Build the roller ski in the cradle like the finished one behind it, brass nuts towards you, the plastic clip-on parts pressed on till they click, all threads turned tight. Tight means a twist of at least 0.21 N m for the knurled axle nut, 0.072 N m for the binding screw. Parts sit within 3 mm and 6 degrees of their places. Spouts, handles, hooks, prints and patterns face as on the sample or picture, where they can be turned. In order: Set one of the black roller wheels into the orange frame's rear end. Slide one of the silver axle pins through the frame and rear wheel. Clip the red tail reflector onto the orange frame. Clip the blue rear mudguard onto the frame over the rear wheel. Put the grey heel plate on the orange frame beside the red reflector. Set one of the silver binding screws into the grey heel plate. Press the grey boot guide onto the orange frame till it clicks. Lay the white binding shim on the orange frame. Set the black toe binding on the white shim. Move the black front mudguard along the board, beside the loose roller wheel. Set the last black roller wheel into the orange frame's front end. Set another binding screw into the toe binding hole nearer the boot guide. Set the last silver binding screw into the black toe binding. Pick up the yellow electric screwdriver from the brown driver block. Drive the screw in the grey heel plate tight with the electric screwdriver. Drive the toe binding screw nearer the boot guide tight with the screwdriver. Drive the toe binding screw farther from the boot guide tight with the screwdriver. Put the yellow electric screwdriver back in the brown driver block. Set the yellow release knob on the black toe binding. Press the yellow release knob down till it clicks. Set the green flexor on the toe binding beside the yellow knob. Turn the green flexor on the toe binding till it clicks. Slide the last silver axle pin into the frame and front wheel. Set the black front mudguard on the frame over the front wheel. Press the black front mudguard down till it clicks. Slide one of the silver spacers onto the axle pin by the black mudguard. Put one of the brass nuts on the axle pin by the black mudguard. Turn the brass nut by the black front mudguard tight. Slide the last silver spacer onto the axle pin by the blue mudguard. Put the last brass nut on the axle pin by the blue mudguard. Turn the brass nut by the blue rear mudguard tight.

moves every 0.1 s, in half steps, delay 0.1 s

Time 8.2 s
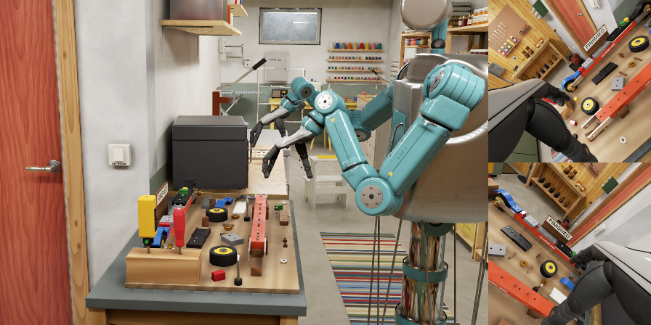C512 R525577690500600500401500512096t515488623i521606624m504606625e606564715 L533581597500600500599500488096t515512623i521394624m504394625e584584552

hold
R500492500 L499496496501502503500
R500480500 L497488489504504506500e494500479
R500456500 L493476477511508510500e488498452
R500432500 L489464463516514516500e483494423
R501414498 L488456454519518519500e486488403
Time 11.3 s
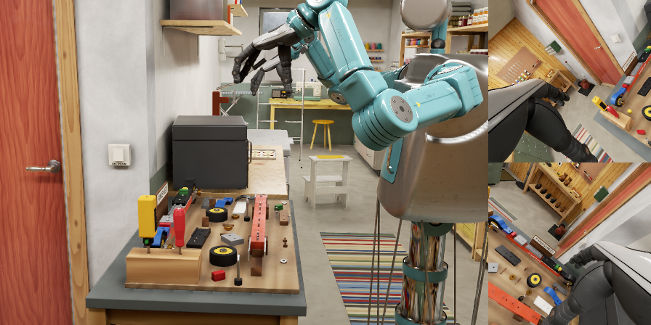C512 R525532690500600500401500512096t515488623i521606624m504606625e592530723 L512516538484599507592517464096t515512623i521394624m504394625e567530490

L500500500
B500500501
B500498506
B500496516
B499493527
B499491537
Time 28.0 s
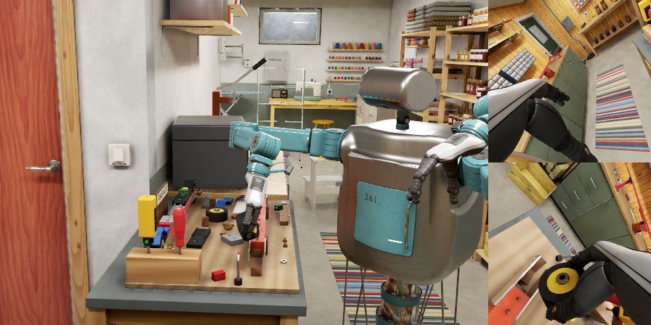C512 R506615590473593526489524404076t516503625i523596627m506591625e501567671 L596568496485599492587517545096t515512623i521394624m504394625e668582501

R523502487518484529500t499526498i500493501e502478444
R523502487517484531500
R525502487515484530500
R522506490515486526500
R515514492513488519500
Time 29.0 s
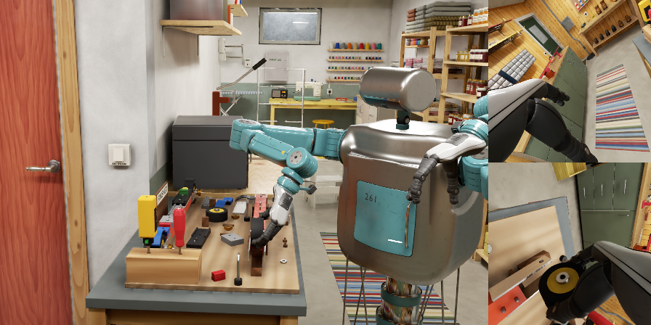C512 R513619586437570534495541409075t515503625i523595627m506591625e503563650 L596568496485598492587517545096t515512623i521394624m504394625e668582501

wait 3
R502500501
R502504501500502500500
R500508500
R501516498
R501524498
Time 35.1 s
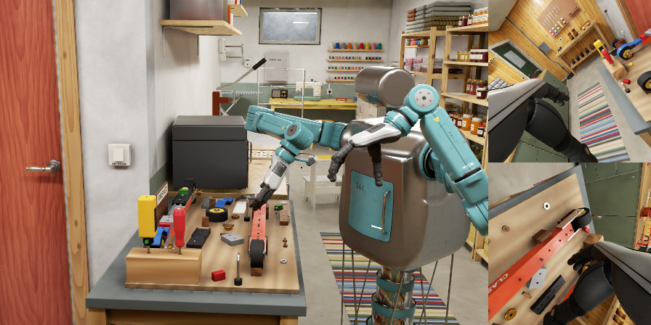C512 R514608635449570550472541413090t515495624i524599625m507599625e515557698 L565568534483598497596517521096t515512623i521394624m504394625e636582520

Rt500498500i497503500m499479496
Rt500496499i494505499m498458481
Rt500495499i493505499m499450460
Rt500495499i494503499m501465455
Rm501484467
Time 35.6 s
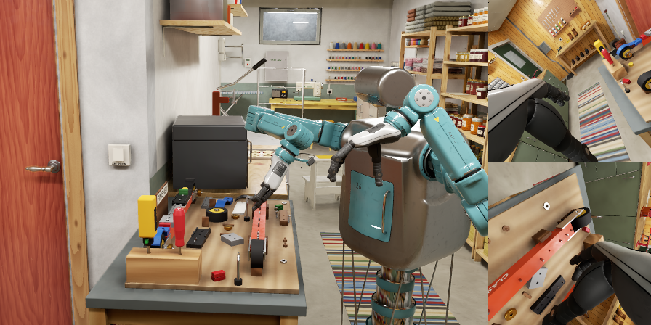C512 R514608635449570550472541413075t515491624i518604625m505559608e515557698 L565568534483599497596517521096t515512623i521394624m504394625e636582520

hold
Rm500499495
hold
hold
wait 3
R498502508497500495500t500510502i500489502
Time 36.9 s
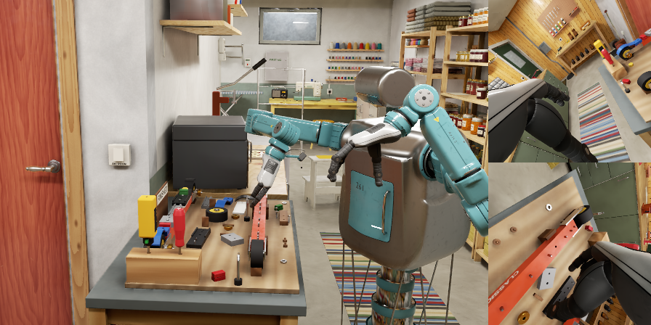C512 R511611643463582544476537410044t516505625i515586625m506543574e515561711 L565568534483598497596517521096t515512623i521394624m504394625e636582520

R475522557482506465500t500512500i500489500
R475522557482508465500t500510500i500495500
R477522558482508465500t500499500i500497500
R477522558482506465500t500507499i501489498m500500498
R475522557481506467500t500502500i500498500m500501500
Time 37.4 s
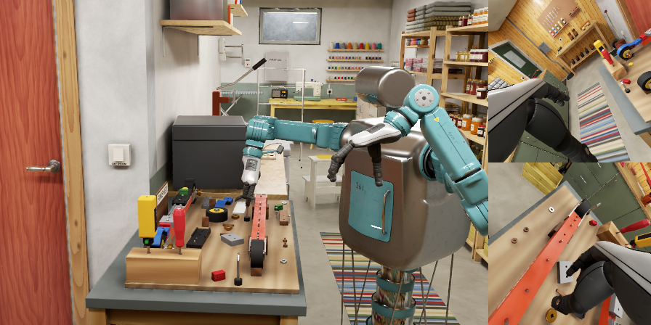C512 R506617658495595530481529406028t515516625i515575626m506543574e521569735 L565568534483598497596517521096t515512623i521394624m504394625e636582520

R475524557481506467500t500507499i500494499m500500499
R475526557482508465500t499501500i499504501m500500501
R477526558482508465500
R477526558482506465500t500499500
R476526560482506465500t500499500
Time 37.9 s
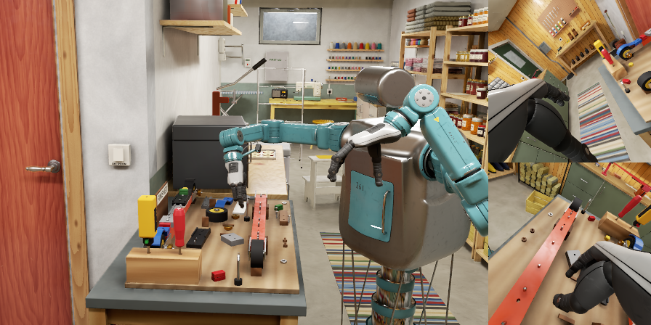C512 R501624672527595513482518403022t515521624i515572626m506543574e530574748 L565568534483598497596517521096t515512623i521394624m504394625e636582520

R477526558482506465500i500501500e508508509
R477526558484506465500
R477526558483506467500
R477528558482506465500
R478528556482506465500
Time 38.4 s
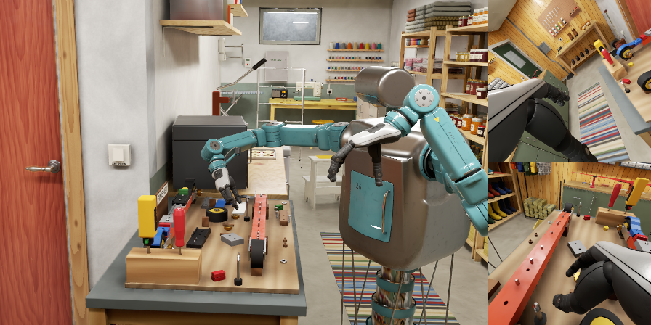C512 R496630687556583496481508402023t515520624i515574626m506543574e531578750 L565568534483598497596517521096t515512623i521394624m504394625e636582520

R480528554483506467500
R489528545486506472500
R498528533490504480500
R505522516496502488500
R509514505
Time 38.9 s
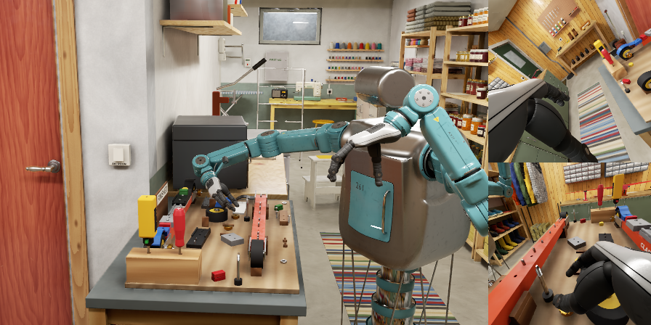C512 R494636698574565482477500403023t515520624i515574626m506543574e528586743 L565568534483598496596517521096t515512623i521394624m504394625e636582520

R506508500
hold
hold
hold
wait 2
R504502499
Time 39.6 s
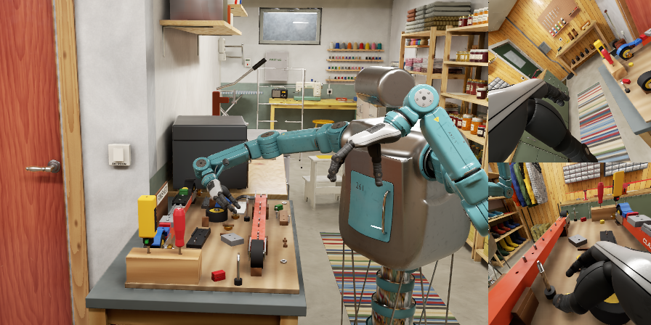C512 R495638698574564483477500403023t515520624i515574626m506543574e528587743 L565568534483598496596517521096t515512623i521394624m504394625e636582520

R509508497
R516514495
R523518495
R525522495498500499500
R525522495
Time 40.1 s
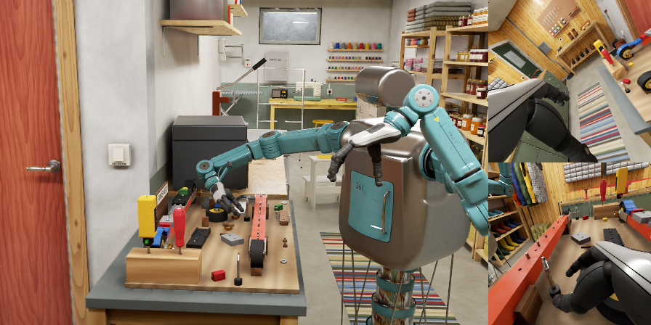C512 R499641697574564483477500403023t515520624i515574626m506543574e530587746 L565568534483598497596517521096t515512623i521394624m504394625e636582520

R523520495
R521516494
R516512497
R509508499
R504504499
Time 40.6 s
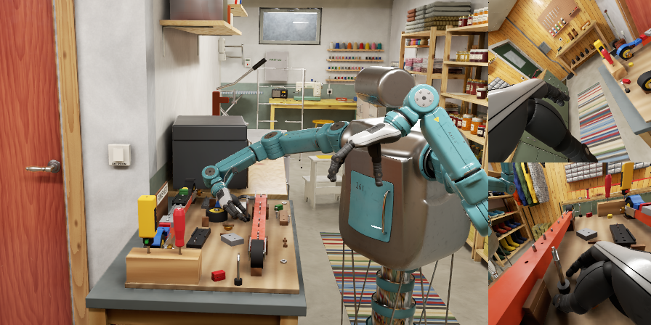C512 R504645696575564482477499403023t515520624i515574626m506543574e532588749 L565568534483598497596517521096t515512623i521394624m504394625e636582520

hold
hold
Rt500503500i500497500
Rt500505500i500494500
hold
Rt500505500i500494500
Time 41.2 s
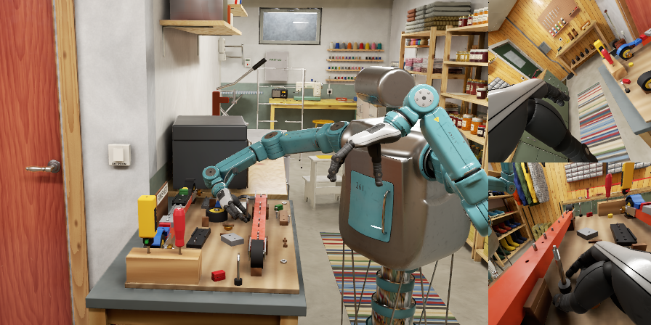C512 R504646696575564482477500403020t515522624i515571626m506543574e532588749 L565568534483598496596517521096t515512623i521394624m504394625e636582520

Rt500504500i500494500
Rt500504500i500494500
Rt499504500i500494500
Rt499504500i500494500
Rt499504500i500493500
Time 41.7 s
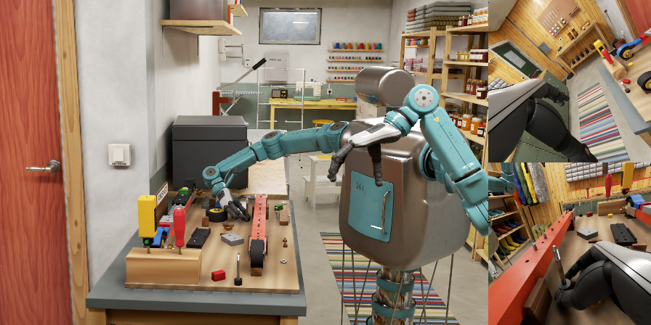C512 R504646696575564482477500403010t516528624i516563626m506543574e532588749 L565568534483598496596517521096t515512623i521394624m504394625e636582520

Rt500504499i501495498
Rt501511497i502489496m500500497
Rt501514496i502487495
Rt500509497i501493497m500500497
Rm500500497
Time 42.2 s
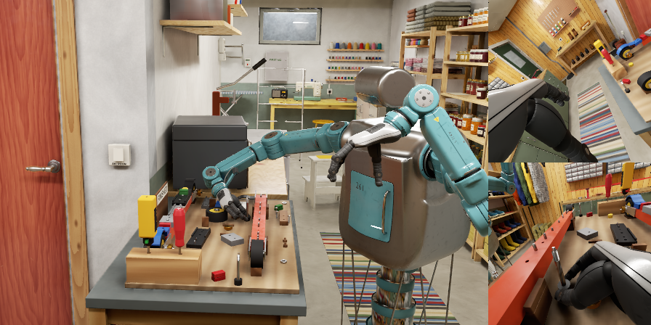C512 R504646696575564482477500403008t516529625i516560625m506544572e532588749 L565568534483598496596517521096t515512623i521394624m504394625e636582520

Rt500508498m500500497
Rm500500497
hold
Rm500500497
R500496500
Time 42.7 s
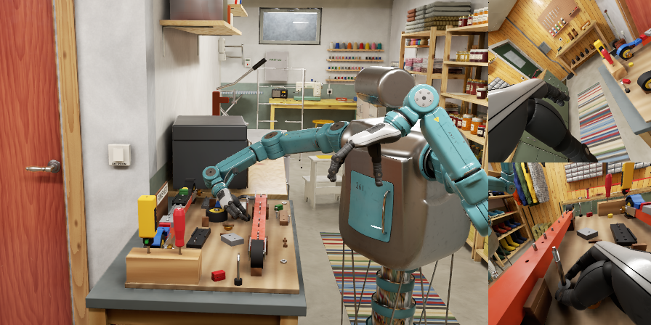C512 R504646696575564482477500403008t516529624i516560625m506544568e532588749 L565568534483598496596517521096t515512623i521394624m504394625e636582520

R500488500
R498474493501498503500m500500497
R495464482502498507500
R492464461501500515500
R488474439503498524500i501493498m500501498e497478501
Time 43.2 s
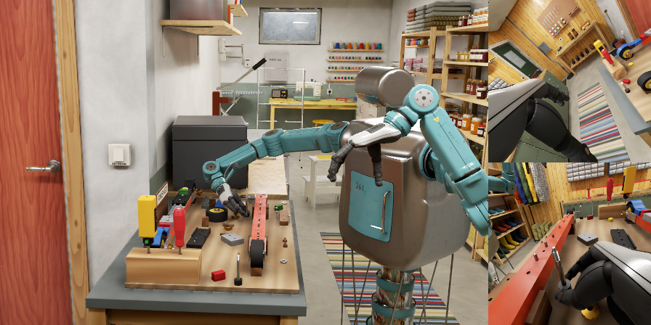C512 R504640693572567483478500402008t515529624i516560625m506544564e533586750 L565568534483599496596517521096t515512623i521394624m504394625e636582520

R484484419504496533500
R482490408505496537500
R481492403506498540500t501510497i501491497
R483492404506498540500t502512497i502489497
R483494404504498539500t501514496i502487496
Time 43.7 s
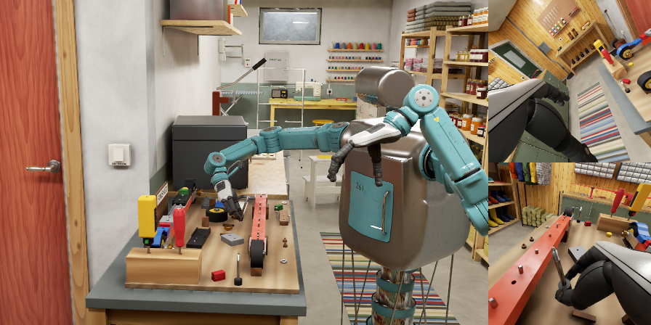C512 R498638671548587489481498402008t515529624i516561625m506545562e530583747 L565568534483599496596517521096t515512623i521394624m504394625e636582520

R483494404504498539500t501515495i502485495
R483494404504498539500t502517495i503483494e471488455
R482496406504496539500e469486448
R484496408504496539500
R485496411505498537500
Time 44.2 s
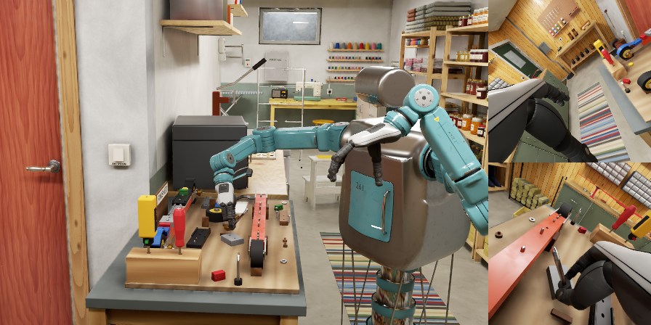C512 R493637646516599494485496401008t516530624i516560625m506545562e522580736 L565568534483599496596517521096t515512623i521394624m504394625e636582520

R484496413505498537500
R486498415505496535500
R485498417503496535500
R485498417503498535500
R485498417505498535500e487490424
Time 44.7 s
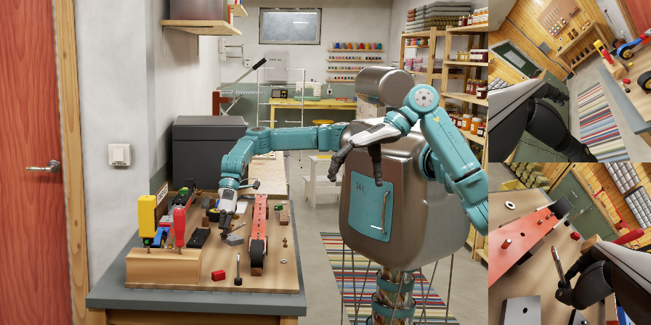C512 R487636624484599498490496401008t516530624i516560625m506545562e516579719 L565568534483599496596517521096t515512623i521394624m504394625e636582520

R484498419505498535500
R484498419503498535500
R484500419503498535500
R484502419506498533500
R484502419506496533500
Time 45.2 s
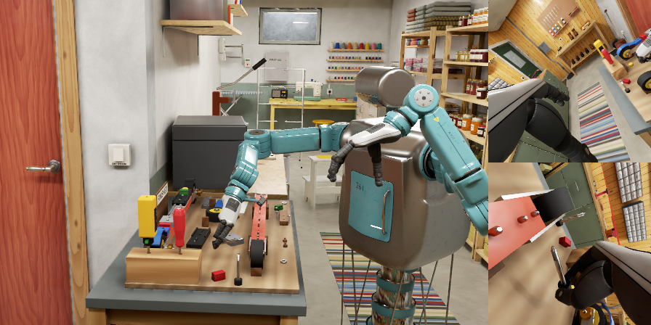C512 R482635602454589501493498400008t516530624i516560625m506545562e514578698 L565568534483599496596517521096t515512623i521394624m504394625e636582520

R490502427505498531500
R501502446503498524500
R509502465503498516500
R511500485501500509500t502515496i502486495
R509500497t501509498i500491498
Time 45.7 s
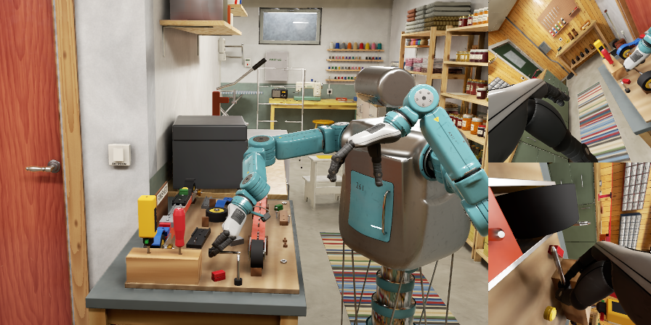C512 R481635587437577503495500400008t516530624i516560625m506545562e517581681 L565568534483599496596517521096t515512623i521394624m504394625e636582520

Rt501507498i500493498e499494502
hold
hold
hold
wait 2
R502502501501500498500
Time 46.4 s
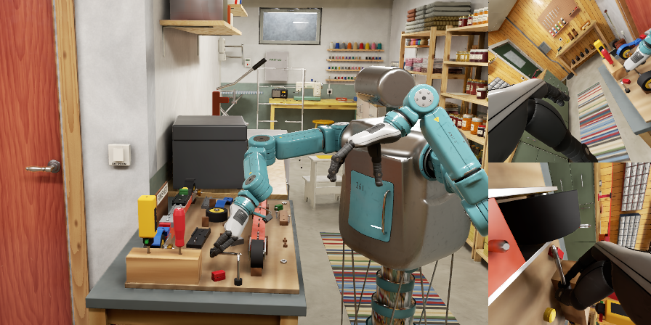C512 R482635587436577503495500400009t517529624i515561625m506545562e517581680 L565568534483598496596517521096t515512623i521394624m504394625e636582520

R504502499
R509502499499498497500
R513500500
R516500501501500498500
R517500499
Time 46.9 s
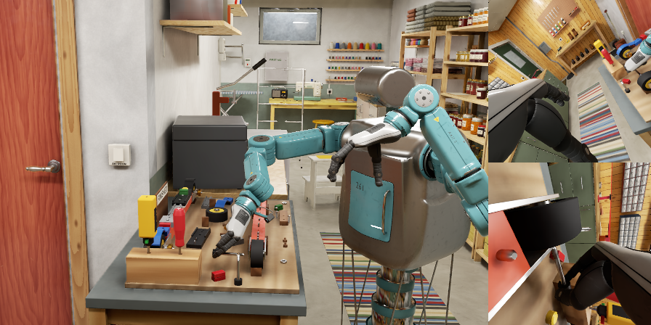C512 R484635587437578503495500400009t517529624i515561625m506545562e517581680 L565568534483598496596517521096t515512623i521394624m504394625e636582520

R518500497
R515500499
R511500499
R509500499t500509498i501491497
Rt501510498i502489497
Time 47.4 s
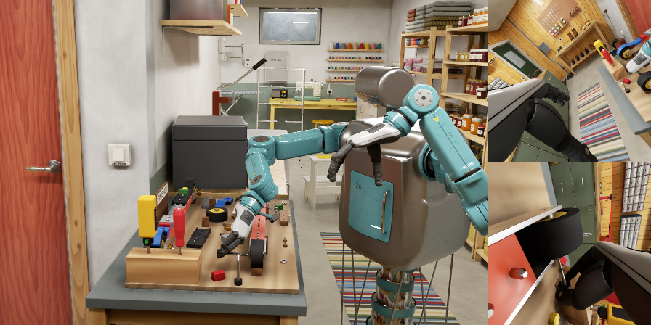C512 R487636587437578503495500400009t516529624i515561626m506545562e517581680 L565568534483599496596517521096t515512623i521394624m504394625e636582520

R507498498t501512497i502487496
Rt502514496i502486495
Rt503516495i503484494
Rt503518494i503483493
hold
R501500498i503483494
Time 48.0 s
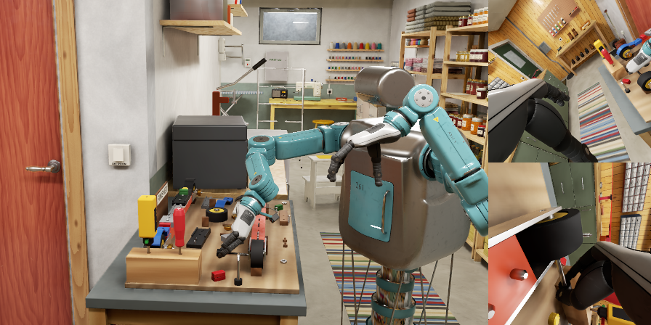C512 R487636587437578503495500400008t515530624i516560625m506545562e517581680 L565568534483599496596517521096t515512623i521394624m504394625e636582520

R496500499
R488498498
R481498500t502511497i502488496
R479498501t501506499i500492498
R482500503
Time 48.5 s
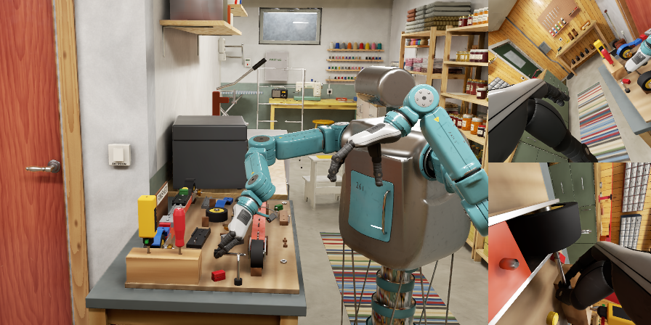C512 R485635587437578503495500400008t516530624i516561626m506545562e517581680 L565568534483598496596517521096t515512623i521394624m504394625e636582520

R487500502
R492500499t501508498
hold
hold
hold
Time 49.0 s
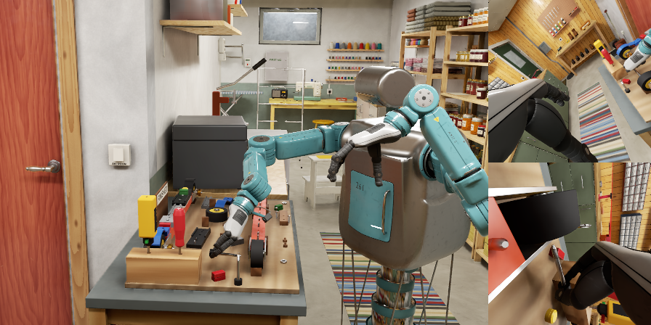C512 R482635587437578503495500400009t516529624i515561626m506545562e517581680 L565568534483598496596517521096t515512623i521394624m504394625e636582520

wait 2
R502500501
R504498501
R508498501499500502500
R513498500
R517500499
R519500500
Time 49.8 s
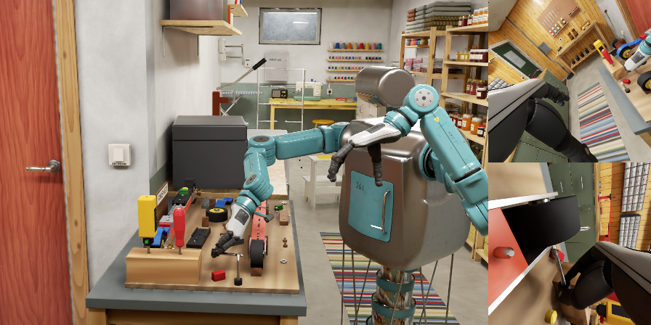C512 R484635587437577503495500400009t516529624i515561626m506545562e517581681 L565568534483598496596517521096t515512623i521394624m504394625e636582520

R519500500
R515500501
R511500499
hold
R507500498t501509498i502490497
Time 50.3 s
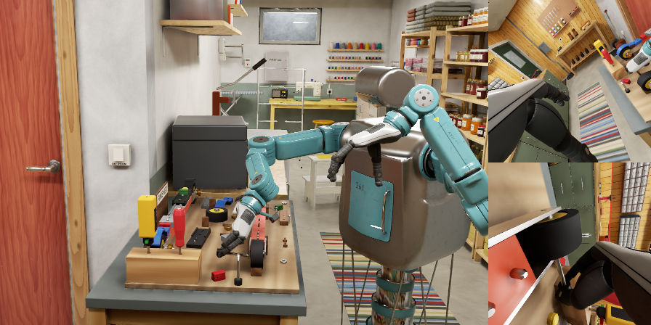C512 R488635587437577503495500400009t516529624i515561626m506545562e517582681 L565568534483599496596517521096t515512623i521394624m504394625e636582520

Rt501511497i502488496
Rt501513496i502486495
Rt502515495i503485494
Rt502517495i503483494
R504500499i503482493
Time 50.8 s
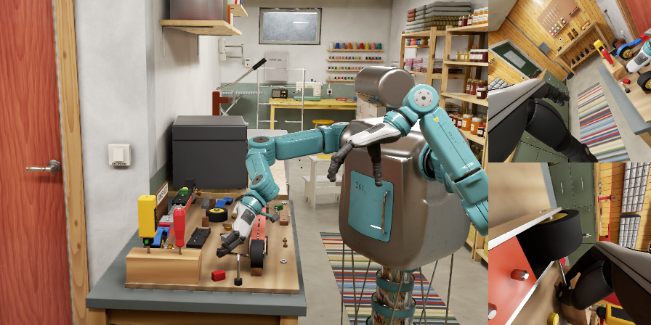C512 R488635587437577503495500400008t515530624i516561625m506545562e517582681 L565568534483599496596517521096t515512623i521394624m504394625e636582520

R501500498t502517495
R496500499
R487500500
R480500502t502512497i502488496
R479500501t501507498i501493498
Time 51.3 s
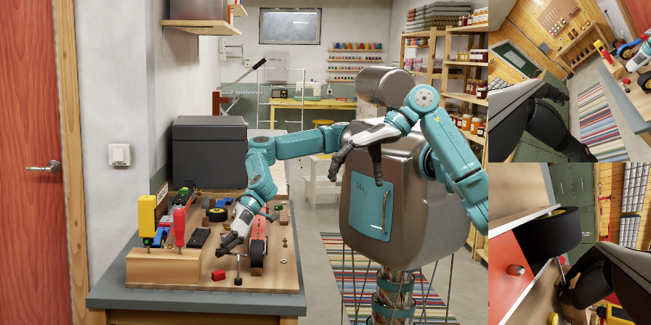C512 R486635587437577503495500400008t515530624i516560625m506545562e517582681 L565568534483598496596517521096t515512623i521394624m504394625e636582520

R481500500e499490497
R487498500e499490497
R492498499
hold
hold
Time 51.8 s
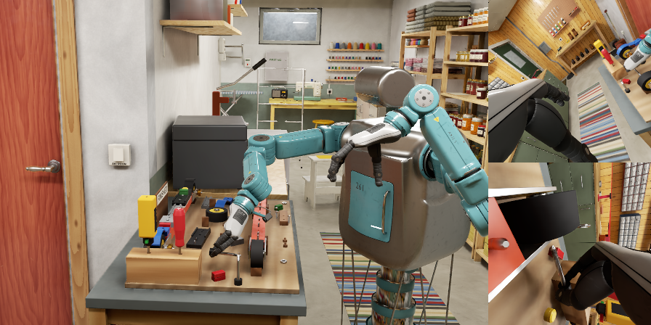C512 R482635587437577503495500400009t516529624i515561625m506545562e517580680 L565568534483598496596517521096t515512623i521394624m504394625e636582520

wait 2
R502500501
R502500501501498498500
R502500501
R504500501499498496500
R508500501
R513500500
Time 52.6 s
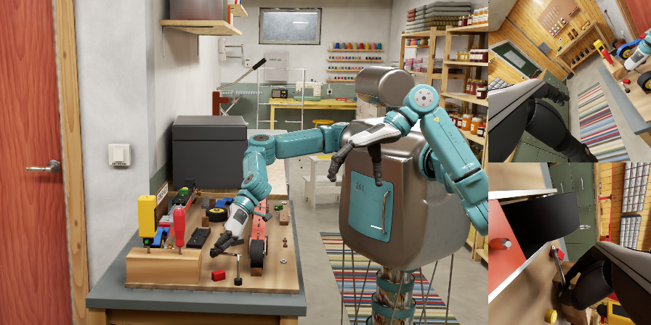C512 R483635587438578502496500400009t516529624i515561625m506545562e517580681 L565568534483598497596517521096t515512623i521394624m504394625e636582520

R517500499
R519500500
R517500499501498498500
R513500500
R511500499500500500500
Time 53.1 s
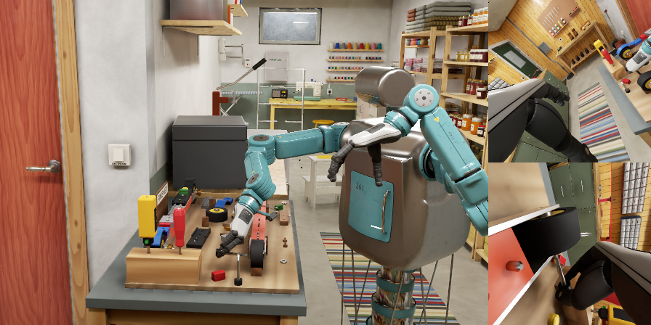C512 R487635587439579502497500400009t516529624i515561625m506545562e517580681 L565568534483598497596517521096t515512623i521394624m504394625e636582520

R509500499
Rt502510498i502490497
Rt502512497i502488496
Rt502513496i502487495
Rt503515496i502485495
Rt503517495i503483494
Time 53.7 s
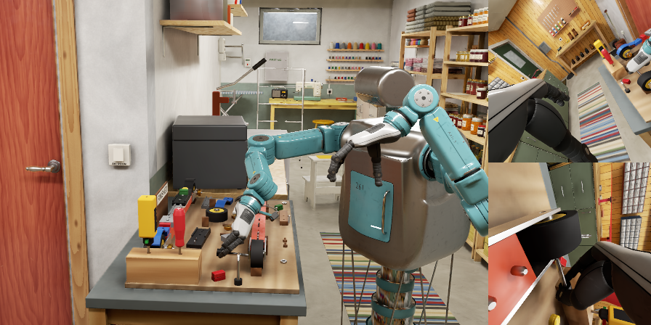C512 R488635587439579502497500400008t515530624i515561625m506545562e517581681 L565568534483599496596517521096t515512623i521394624m504394625e636582520

R505500497
R501500498
R496500499
R487498500
R481498500t502512497i502488496
R479500501t502507498i501493498
R480500502
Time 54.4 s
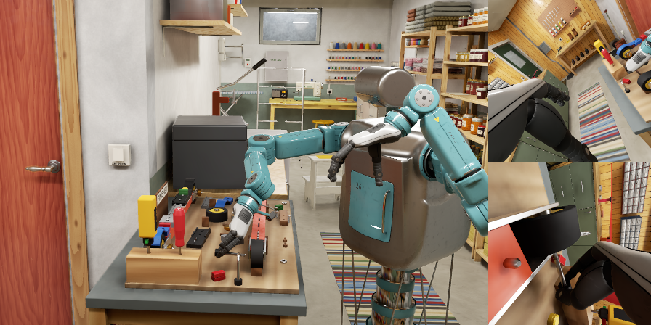C512 R486635587439579502497500400008t516530624i516560625m506545562e517581681 L565568534483598496596517521096t515512623i521394624m504394625e636582520

R487500502
R492500499t500508498
R498500499
hold
hold
